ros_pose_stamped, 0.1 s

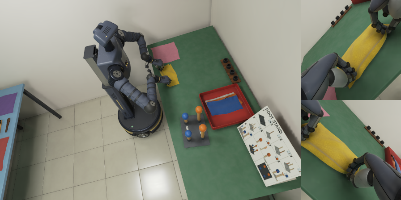R 409 -83 21, 7 1 -100, 94 33 7, 0, tips 17 48 121, 23 61 125, 6 63 124, -10 43 56, -22 42 51. L 371 91 18, 3 1 -100, -99 11 -3, 0, tips 15 -44 124, 24 -50 125, 6 -49 124, -10 -40 60, -21 -40 54. Base. Camera 503 -1140 1489, -14 52 -84, 98 -7 -21
right_pose: {position: {x: 0.4087, y: -0.0831, z: 0.0212}, orientation: {x: 0.579, y: 0.814, z: 0.024, w: 0.028}}
right_gripper: {position: 0.0000}
right_thumb: {thumb_x: 0.0166, thumb_y: 0.0480, thumb_z: 0.1214}
right_index: {index_x: 0.0232, index_y: 0.0613, index_z: 0.1245}
right_middle: {middle_x: 0.0064, middle_y: 0.0633, middle_z: 0.1239}
right_ring: {ring_x: -0.0101, ring_y: 0.0427, ring_z: 0.0559}
right_little: {little_x: -0.0219, little_y: 0.0416, little_z: 0.0509}
left_pose: {position: {x: 0.3710, y: 0.0915, z: 0.0175}, orientation: {x: -0.668, y: 0.744, z: -0.009, w: 0.014}}
left_gripper: {position: 0.0000}
left_thumb: {thumb_x: 0.0150, thumb_y: -0.0436, thumb_z: 0.1240}
left_index: {index_x: 0.0240, index_y: -0.0499, index_z: 0.1254}
left_middle: {middle_x: 0.0057, middle_y: -0.0493, middle_z: 0.1240}
left_ring: {ring_x: -0.0096, ring_y: -0.0403, ring_z: 0.0598}
left_little: {little_x: -0.0208, little_y: -0.0402, little_z: 0.0538}
base: {forward: 0.0000, left: 0.0000, turn_left: 0.000}

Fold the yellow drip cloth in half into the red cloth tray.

right_pose: {position: {x: 0.4087, y: -0.0831, z: 0.0211}, orientation: {x: 0.579, y: 0.814, z: 0.024, w: 0.028}}
right_thumb: {thumb_x: 0.0166, thumb_y: 0.0558, thumb_z: 0.1181}
right_index: {index_x: 0.0224, index_y: 0.0564, index_z: 0.1234}
right_middle: {middle_x: 0.0062, middle_y: 0.0588, middle_z: 0.1222}
right_ring: {ring_x: -0.0106, ring_y: 0.0422, ring_z: 0.0565}
right_little: {little_x: -0.0215, little_y: 0.0416, little_z: 0.0509}
left_pose: {position: {x: 0.3684, y: 0.0911, z: 0.0254}, orientation: {x: -0.668, y: 0.744, z: -0.014, w: 0.019}}
left_gripper: {position: 0.0199}
left_thumb: {thumb_x: 0.0150, thumb_y: -0.0275, thumb_z: 0.1244}
left_index: {index_x: 0.0240, index_y: -0.0671, index_z: 0.1254}
left_middle: {middle_x: 0.0061, middle_y: -0.0656, middle_z: 0.1255}
left_ring: {ring_x: -0.0097, ring_y: -0.0413, ring_z: 0.0643}
left_little: {little_x: -0.0210, little_y: -0.0392, little_z: 0.0593}
